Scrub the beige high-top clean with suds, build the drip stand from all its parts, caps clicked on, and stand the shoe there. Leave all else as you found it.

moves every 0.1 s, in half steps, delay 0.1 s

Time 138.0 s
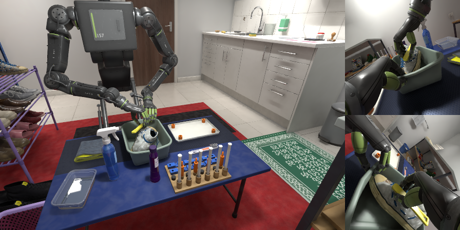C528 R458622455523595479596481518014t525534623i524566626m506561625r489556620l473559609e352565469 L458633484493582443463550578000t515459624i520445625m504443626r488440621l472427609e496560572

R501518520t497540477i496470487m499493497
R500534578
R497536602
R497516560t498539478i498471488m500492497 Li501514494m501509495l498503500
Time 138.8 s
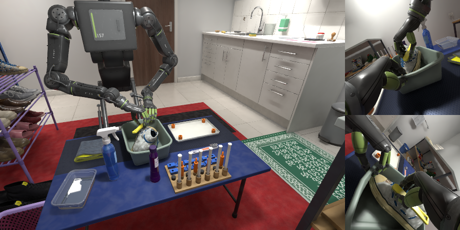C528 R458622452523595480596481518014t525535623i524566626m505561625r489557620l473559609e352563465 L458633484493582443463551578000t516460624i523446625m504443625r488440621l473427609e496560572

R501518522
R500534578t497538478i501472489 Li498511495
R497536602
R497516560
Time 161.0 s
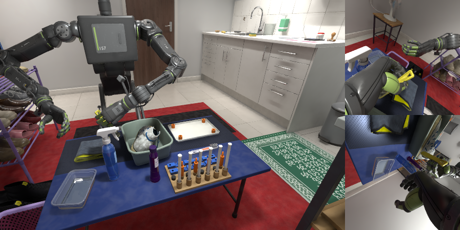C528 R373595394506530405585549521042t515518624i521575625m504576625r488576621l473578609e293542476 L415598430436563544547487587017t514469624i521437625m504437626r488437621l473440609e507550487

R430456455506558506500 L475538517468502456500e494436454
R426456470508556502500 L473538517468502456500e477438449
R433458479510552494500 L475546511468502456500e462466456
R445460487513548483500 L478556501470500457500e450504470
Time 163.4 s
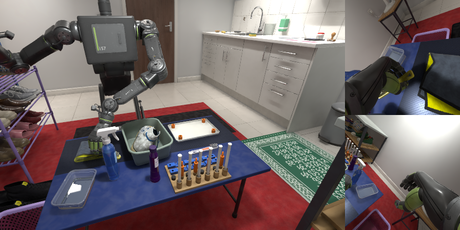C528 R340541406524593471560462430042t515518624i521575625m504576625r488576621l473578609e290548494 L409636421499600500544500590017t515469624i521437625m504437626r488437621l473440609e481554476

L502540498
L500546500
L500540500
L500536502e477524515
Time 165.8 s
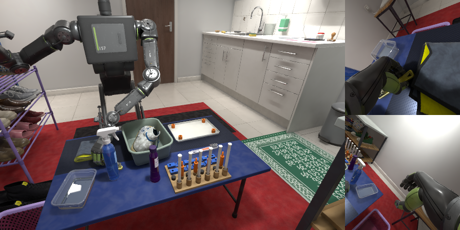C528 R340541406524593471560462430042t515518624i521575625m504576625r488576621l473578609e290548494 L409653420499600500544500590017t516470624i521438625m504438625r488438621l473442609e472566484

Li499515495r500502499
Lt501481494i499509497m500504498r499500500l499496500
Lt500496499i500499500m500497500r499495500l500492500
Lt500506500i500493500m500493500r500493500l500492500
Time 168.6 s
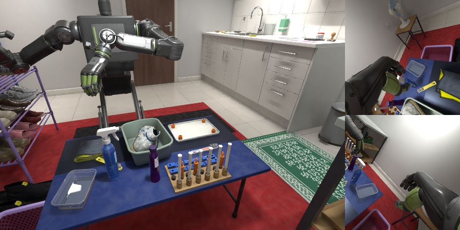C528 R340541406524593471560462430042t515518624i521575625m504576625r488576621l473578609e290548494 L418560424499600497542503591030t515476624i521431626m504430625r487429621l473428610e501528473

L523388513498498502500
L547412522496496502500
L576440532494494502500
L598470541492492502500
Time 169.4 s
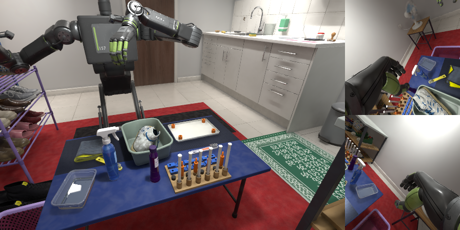C528 R340541406524593471560462430042t515518624i521575625m504576625r488576621l473578609e290548494 L449535437498599488533512594030t515476624i521431626m504430625r487429621l473428610e524516489

L613504548492490502500
L612504546492490502500
L612502546490490502500
L613502548490490502500
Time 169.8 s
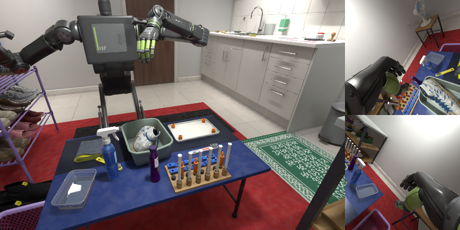C528 R340541406524593471560462430042t515518624i521575625m504576625r488576621l473578609e290548494 L476535447496598480525521595030t515476624i521431626m504430625r487429621l473428610e541518527

L613502548492490502500
L613502548492490502500
L615504548492490500500
L613502548490490500500
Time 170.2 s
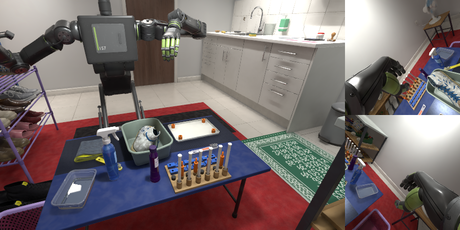C528 R340541406524593471560462430042t515518624i521575625m504576625r488576621l473578609e290548494 L497535456496596474519526595030t515476624i521431626m504430625r487429621l473428610e542513553

L613502548490490502500e459458604
L613506548490490502500e458470584
L612512546490490502500
L610526547492490502500
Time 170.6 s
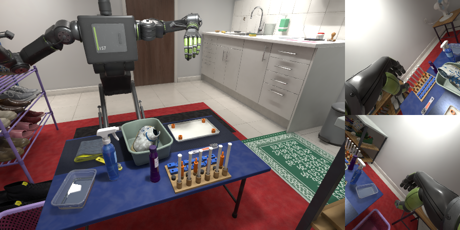C528 R340541406524593471560462430042t515518624i521575625m504576625r488576621l473578609e290548494 L521536466497594467511534594030t515476624i521431626m504430625r487429621l473428610e532502579

L598532543492492500500
L557522527
L518510509
L502504502500500500500
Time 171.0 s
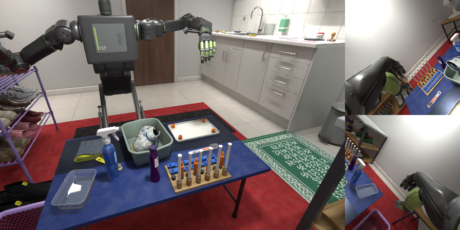C528 R340541406524593471560462430042t515518624i521575625m504576625r488576621l473578609e290548494 L537540472498593462506538592030t515476624i521431626m504430625r487429621l473428610e527502587

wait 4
L500504504
hold
L502504504
hold
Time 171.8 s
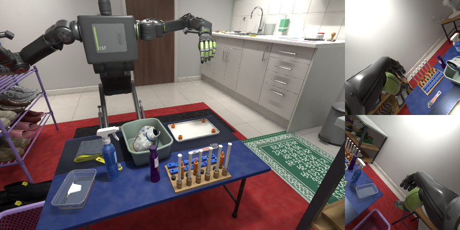C528 R340541406524593471560462430042t515518624i521575625m504576625r488576621l473578609e290548494 L537541472498593462506538592030t515476624i521431626m504430625r487429621l473428610e527502587

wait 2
R500494502 L502498502
R500480502e498478496 L502484502e504482496
R502466504e500462498 L502468504e504466496
R502462504e500454500 L502462504e504456496
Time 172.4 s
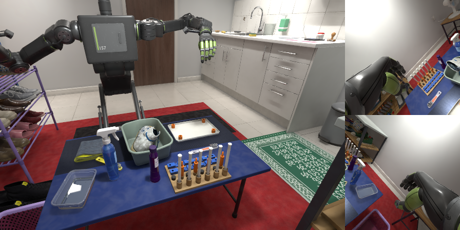C528 R340539406524593471560462430042t515518624i521575625m504576625r488576621l473578609e290546494 L537539472498593462506538592030t515476624i521431626m504430625r487429621l473428610e527501587

R502472502e500464498 L500472504e504464496
R500486502e498480496 L500488502e506480494
L502498502
hold
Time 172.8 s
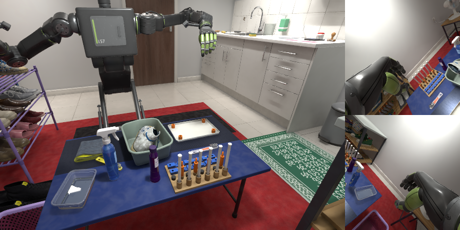C528 R340533406524593471560463430042t515518624i521575625m504576625r488576621l473578609e290539494 L537533472498593462506538592030t515476624i521431626m504430625r487429621l473428610e527493587

hold
hold
hold
B501504502
B503514507
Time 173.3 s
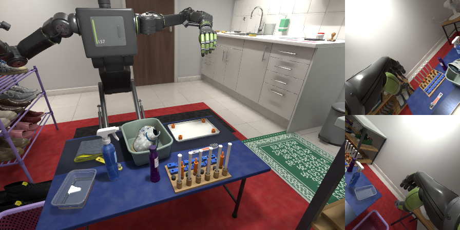C528 R340533406524593471560462430042t515518624i521575625m504576625r488576621l473578609e290539494 L537532472498593462506538592030t515476624i521431626m504430625r487429621l473428610e527493587

B505526512
L510508504 B506537517
R510498502 B508546522
B510554525
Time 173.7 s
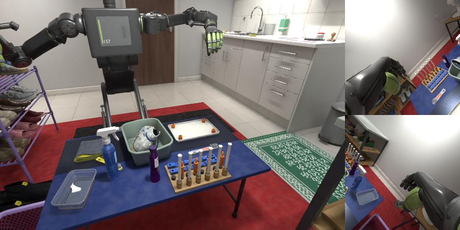C528 R353533406525593472562462432042t515518624i521575625m504576625r488576621l473578609e301539491 L548532478499593462503538593030t515476624i521431626m504430625r487429621l473428610e535494592

B511559528
B510562529
B510564530
B510563530
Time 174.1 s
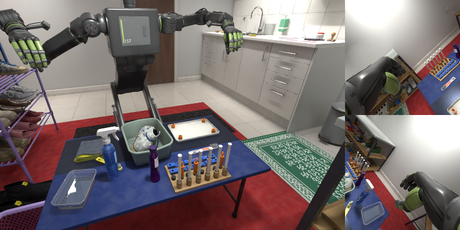C528 R390533405527593474568463437042t515518624i521575625m504576625r488576621l473578609e330539487 L578533493502593462495538592030t515476624i521431626m504430625r487429621l473428610e555494606

B510559529
B509553526
B507546522
B506537517
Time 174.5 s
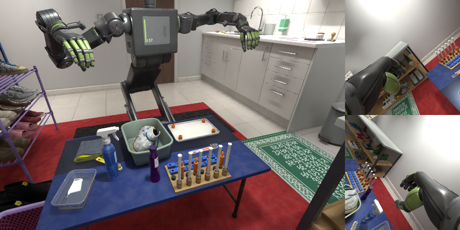C528 R431533409529593477574463444042t515518624i521575625m504576625r488576621l473578609e366539485 L609533514505593463487538592030t515476624i521431626m504430625r487429621l473428610e577493627

B505527512
B503515507
hold
B501500500
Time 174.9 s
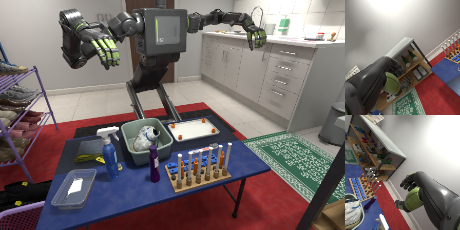C528 R445532412530593478576463446042t515518624i521575625m504576625r488576621l473578609e375540486 L620533523507593463483538591030t515476624i521431626m504430625r487429621l473428610e582493633

B501500500
B501502501
B501504502
B501505502
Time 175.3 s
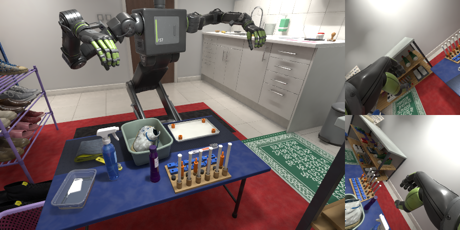C528 R445533412531593478575462446042t515518624i521575625m504576625r488576621l473578609e376539485 L620532523507593463483538591030t515476624i521431626m504430625r487429621l473428610e583494633

B501506502
B502506502
B502507503
B501507504
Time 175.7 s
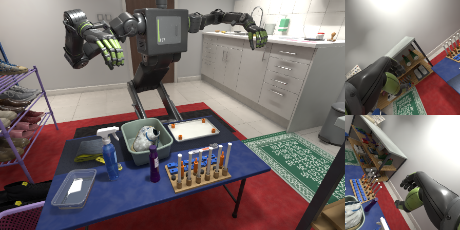C528 R448532412531593478576462447042t515518624i521575625m504576625r488576621l473578609e378539485 L622532525507593463483538591030t515476624i521431626m504430625r487429621l473428610e584494634

B501508504
B502509504
B502509504
B502509504
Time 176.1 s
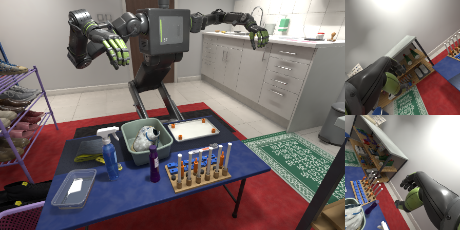C528 R453532414531593479577462448042t515518624i521575625m504576625r488576621l473578609e383539485 L626532529508593463482538591030t515476624i521431626m504430625r487429621l473428610e587494638

B502510505
B502510505
B502510505
B502511505
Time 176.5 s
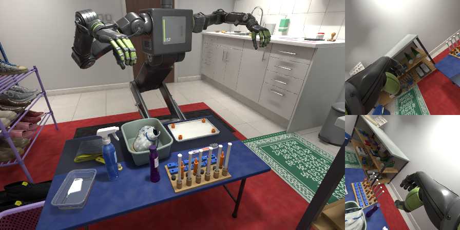C528 R460532415531593479577462449042t515518624i521575625m504576625r488576621l473578609e388539486 L631532532508593463480538590030t515476624i521431626m504430625r487429621l473428610e590494641

B502511505
B502510505
B502510505
B502510505
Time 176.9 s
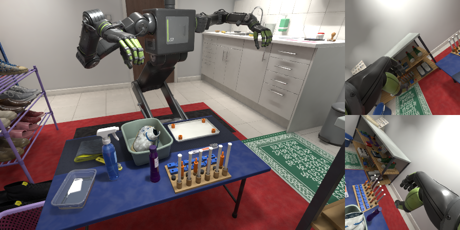C528 R466532416531593479578462450042t515518624i521575625m504576625r488576621l473578609e394539486 L635532536509593463479538590030t515476624i521431626m504430625r487429621l473428610e593494644

B502510504
B502510504
B502510504
B502509505
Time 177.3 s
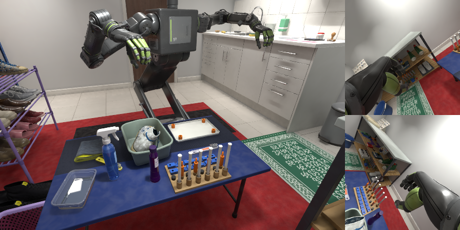C528 R472533418532593480579462451042t515518624i521575625m504576625r488576621l473578609e399539486 L640532540509593463478538590030t515476624i521431626m504430625r487429621l473428610e596494647

B501508504
B501507504
B501507503
B502506503
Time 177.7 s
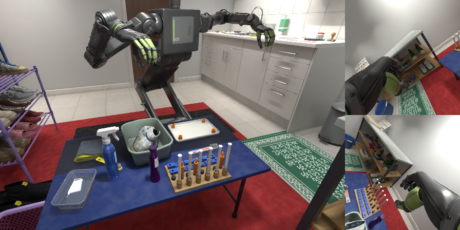C528 R477532419532593480579462452042t515518624i521575625m504576625r488576621l473578609e402539487 L643532543510593463477538589030t515476624i521431626m504430625r487429621l473428610e598494650

B501505502
B501504502
B501504502
hold
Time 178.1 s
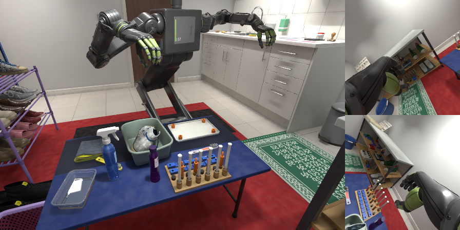C528 R480533419532593481580463453042t515518624i521575625m504576625r488576621l473578609e404539487 L645532545510593463476538589030t515476624i521431626m504430625r487429621l473428610e599494651

B500502501
hold
hold
hold
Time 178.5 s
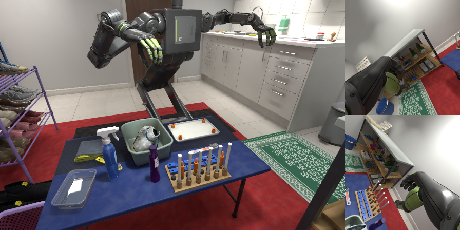C528 R481532420532593481580462453042t515518624i521575625m504576625r488576621l473578609e405539487 L646532546510593463476538589030t515476624i521431626m504430625r487429621l473428610e599494652

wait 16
Rt500498500i500502500
Rt499491501i501511502m500506501r500492497l500497500
Rt500480501i502520501m501517501r501477485l503480495
Rt500475499i502521499m502525500r502465461l506464478
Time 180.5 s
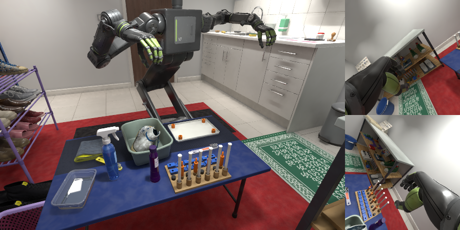C528 R481533420532593481580462453048t515515625i521579626m504577626r488573621l473577609e405539487 L646532546510593463476538589030t515476624i521431626m504430625r487429621l473428610e599494652

Rt500479497i502518497m502523499r502476454l506468461
Ri501511498r501491465l501484460
Rt500495499l500497476
Rr500500495l500500490
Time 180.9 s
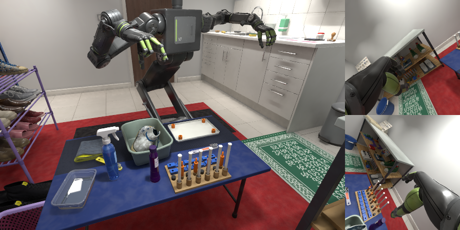C528 R481533420532593481580462453096t515489623i523605624m506605625r490540570l478539566e405539487 L646532546510593463476538589030t515476624i521431626m504430625r487429621l473428610e599494652

Rr500500498l501500496
hold
Rr500500499
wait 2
R532538504490500508500t500512501i500486501m500488500
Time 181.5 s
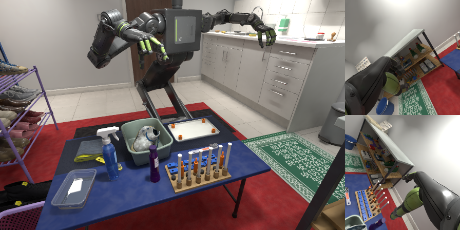C528 R481533420532593481580462453096t515488623i523606624m506606625r490540566l479539560e405539487 L646532546510593463476538589030t515476624i521431626m504430625r487429621l473428610e599494652

R562578505481498515500
R576594506477498519500t500514501i500488500m500488500
R576594506477498519500t500512500i500489500m500488500
R574594506477498519500t500513500i500488500m500488500
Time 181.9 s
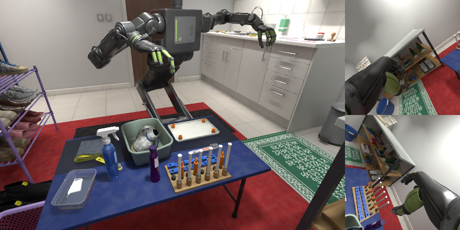C528 R491546420524593471584465457077t515500624i523591625m506594625r490540566l479539560e406540487 L646532546510593463476538589030t515476624i521431626m504430625r487429621l473428610e599494652

R574594506477498517500t500512500i500489500m500488500e537530472
R574594506477498517500t500511500i500488500m500488500e557560479
R574594506477498517500t500510500i500489500m500488500e574580492
R576594506477498519500t500509500i500494500m500495500e582584504
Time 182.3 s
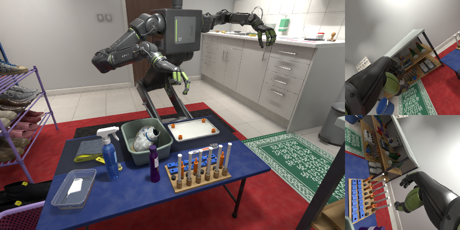C528 R506565420511589456589471464047t515515625i523577626m506578626r490540566l479539560e413546482 L646532546510593463476538589030t515476624i521431626m504430625r487429621l473428610e599494652

R578596506477496519500t500503500i500496500m500495500e587580514
R576596506477496519500t500503500
R574596506479498517500t501508499i500494499m500494499r500500499l500500499
R574594506477498517500t500502500i501500500m500499500r501500500l501500500
